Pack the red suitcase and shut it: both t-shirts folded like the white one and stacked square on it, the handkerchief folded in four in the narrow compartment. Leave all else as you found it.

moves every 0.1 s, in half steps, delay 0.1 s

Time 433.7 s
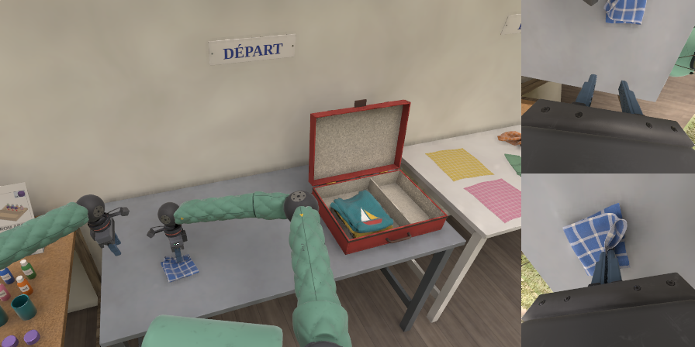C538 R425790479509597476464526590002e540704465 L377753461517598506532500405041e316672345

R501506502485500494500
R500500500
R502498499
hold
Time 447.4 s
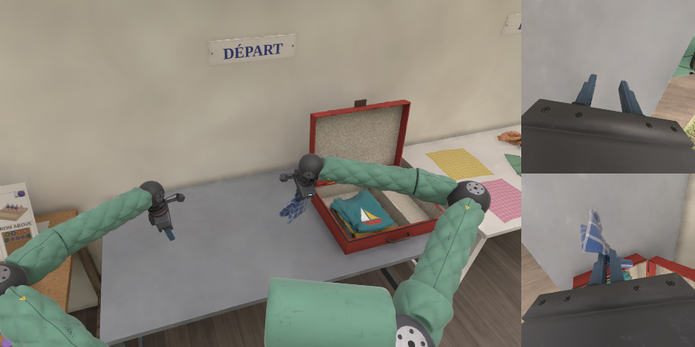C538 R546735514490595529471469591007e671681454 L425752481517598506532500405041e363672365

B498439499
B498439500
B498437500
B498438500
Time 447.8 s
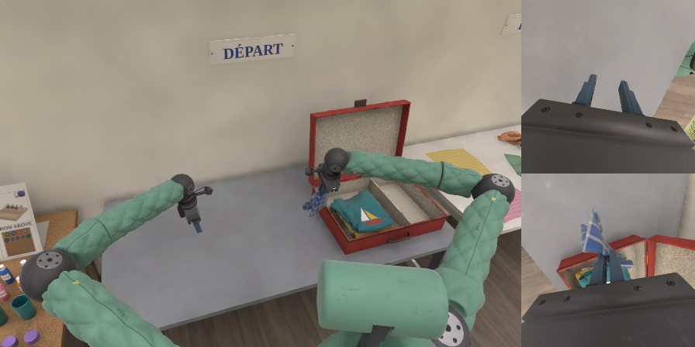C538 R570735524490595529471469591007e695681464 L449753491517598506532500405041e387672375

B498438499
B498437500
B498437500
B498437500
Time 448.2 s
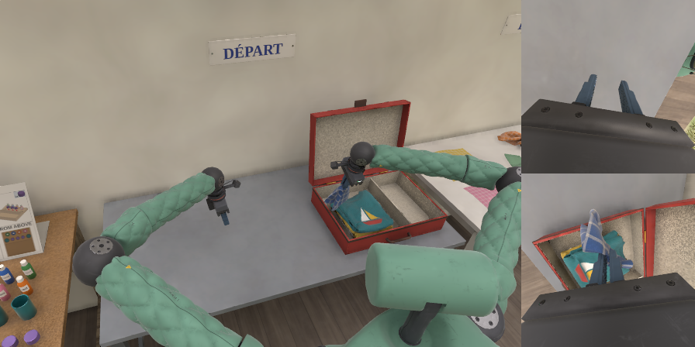C538 R598735536490595529471469591007e726681476 L477752502517598506532500405041e418672387

B498439500
B499440500
B499441499
B498443500
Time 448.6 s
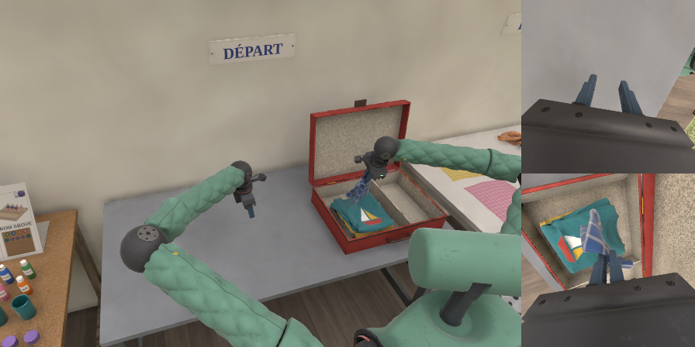C538 R623735546490595529472469591007e750681486 L501752512517598506532500405041e442672397

B498446500
B498448500
B498451499
B499454500
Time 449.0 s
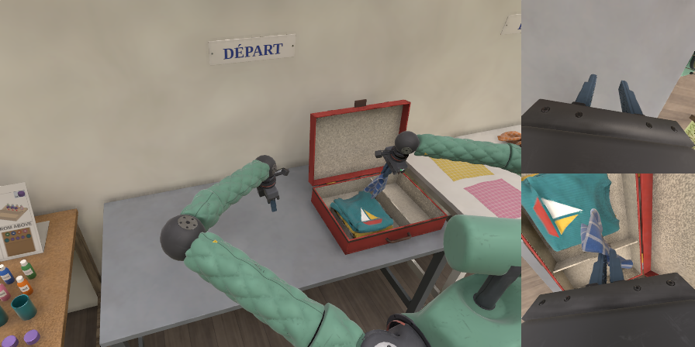C538 R642735553490595529472469591007e766681493 L520752520517598506531500405041e458672403

B499458500
B499461500
B499463500
B499468500
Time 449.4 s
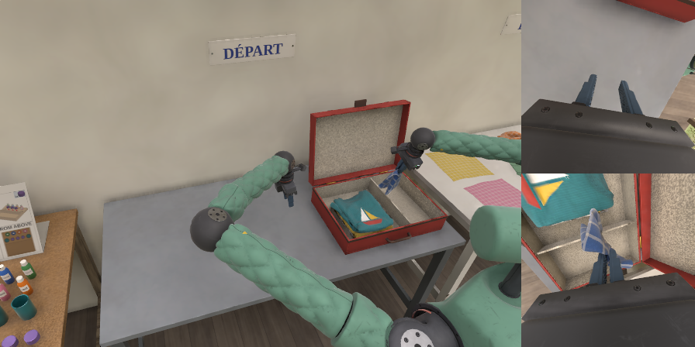C538 R659735560490595529472469591007e783681500 L537753527517598506531500405041e475672411

B499473500
B499476500
B499481500
B499485500
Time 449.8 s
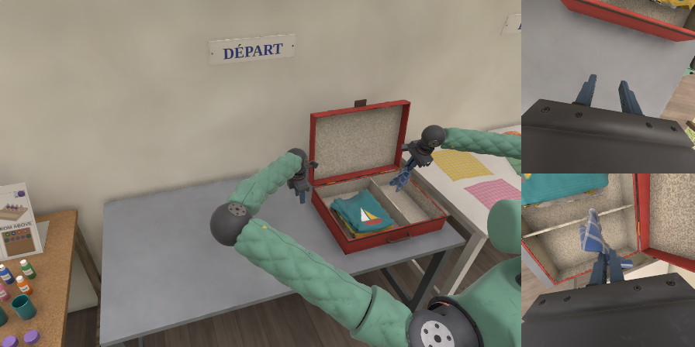C538 R671735565490595529472469591007e796681505 L550752532517598506531500405041e488672416

B500489500
B500494500
hold
hold
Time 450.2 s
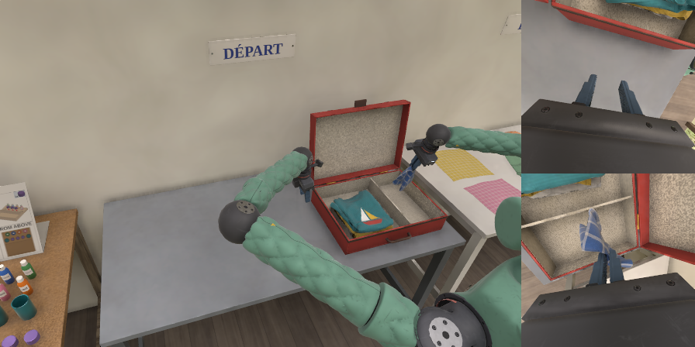C538 R675735567490595529472469591007e799681506 L554752534517598506531500405041e491672417

hold
hold
hold
hold
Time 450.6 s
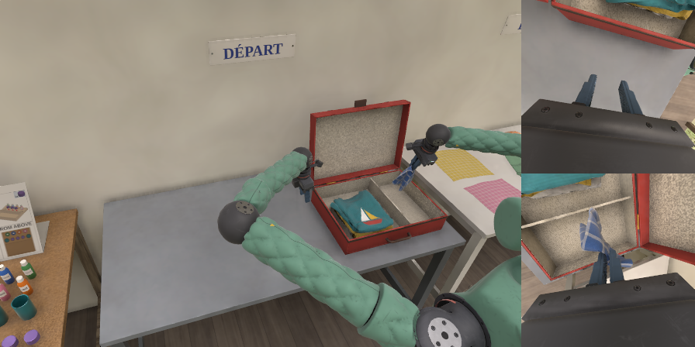C538 R675735567490595529472469591007e799681506 L553752533517598506531500405041e491672417

hold
hold
R497502503
R497508514
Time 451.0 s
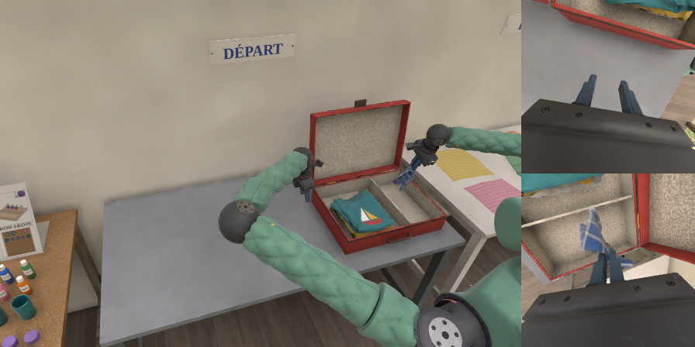C538 R675735567490595529472469591007e799681506 L554752534517598506531500405041e491672417

R494516523
R493520529
R493526531
R493526529
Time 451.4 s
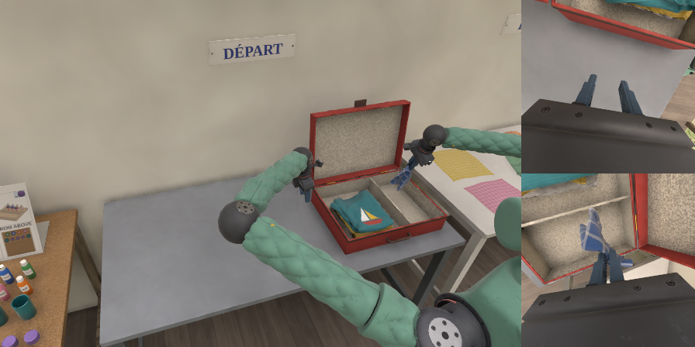C538 R674739572490595529472469591007e797682508 L554752533517598506531500405041e491672417

R492528525
R492530523
R492532523
R492532523e473508520
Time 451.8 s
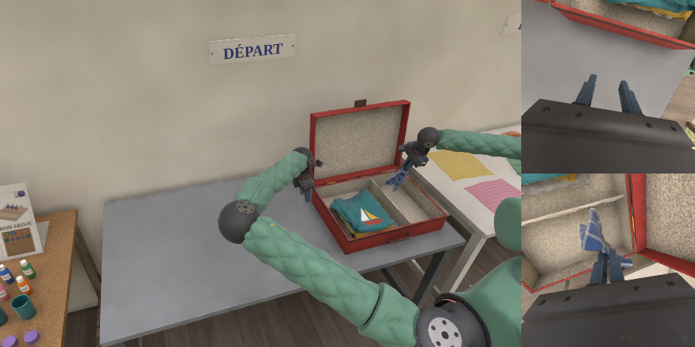C538 R673746578490595529472469591007e794685511 L554752533517598506531500405041e491672417

R491534519e471504520
R492534517e471508520
R492536515e475516519
R496536509
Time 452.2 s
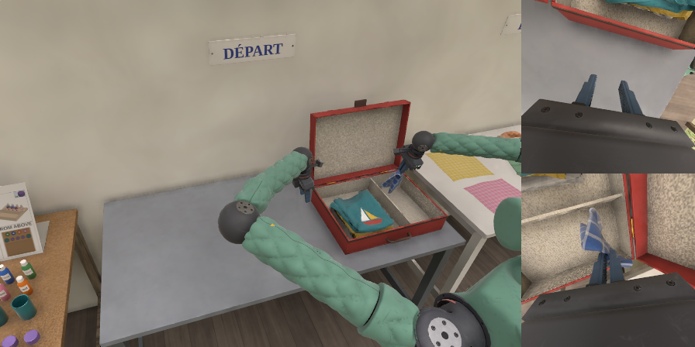C538 R671755584490595529472469591007e790687514 L554752533517598506531500405041e491672417

R500536502504498501500
R502538492506498501500
R505534481508500502500
R507530473510500502500
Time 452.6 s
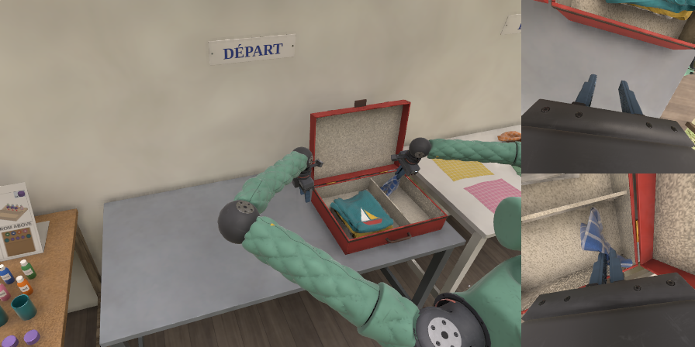C538 R671763584489595531471467590007e790689514 L554753533517598506531500405041e491672417

R510522467509500504500
R510516465509500504500
R511518464508500502500
R511520462504500501500
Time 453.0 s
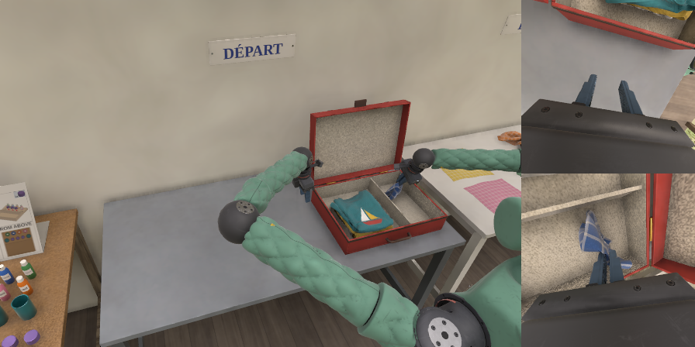C538 R673769578487592538472460587007e796694510 L554752533517598506531500405041e491672417

R511520462502500500500e507508496
R511520462502500500500e507506496
R511522464500500500500e502508499
R511524464496500499500
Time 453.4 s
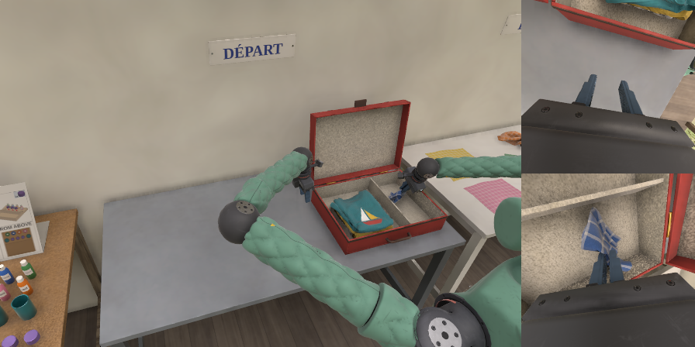C538 R675774571487591540472458586007e799695508 L554753533517598506531500405041e491672417

R511528464492500498500
R510528465493500496500
R510530465491500496500
R510530465489500495500
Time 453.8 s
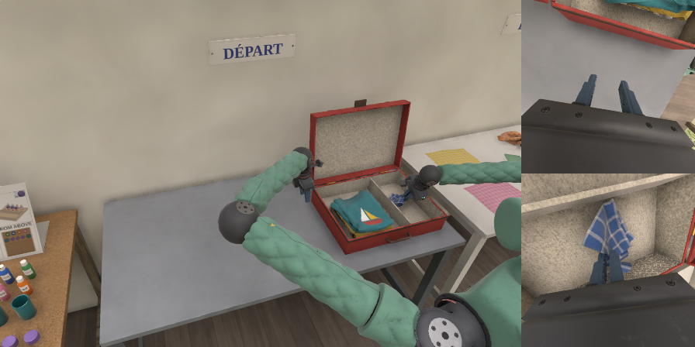C538 R678781563488593535471463588007e802698506 L554752533517598506531500405041e491672417

R510532465485500494500
R507530469485500494500
R507524473486500497500
R505516479488500497500
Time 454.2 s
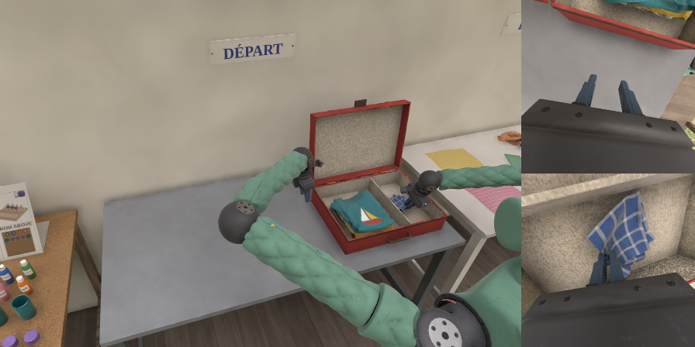C538 R680789556492596525470473592007e801699507 L554752533517598506531500405041e491672417

R503506488
R501500494
hold
hold
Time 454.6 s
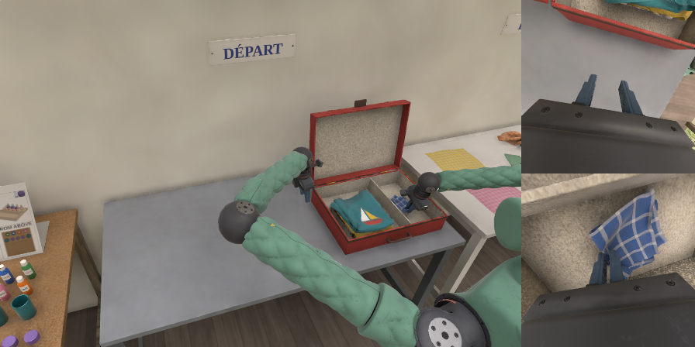C538 R681791554493597522470477593007e801700507 L554752533517598506531500405041e491672417

hold
hold
R498496500
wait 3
R501498496
R501500494500500500509
